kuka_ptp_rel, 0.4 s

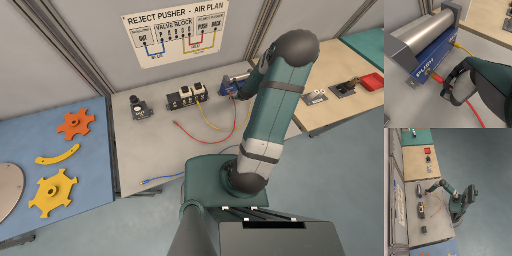R joints 14 40 118 -7 61, 580 -92 896, 26 48 -84, 44 -83 -34, 0, tips 18 36 108, 19 51 108, 7 45 63. Torso joints 698. Base. Head 0 64. Camera 2 173 1628, 44 0 -90, 0 -100 0

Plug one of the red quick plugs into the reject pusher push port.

PTP_REL {A1 -0.37, A2 0.74, A3 -1.41, A4 0.68, A5 0.39}
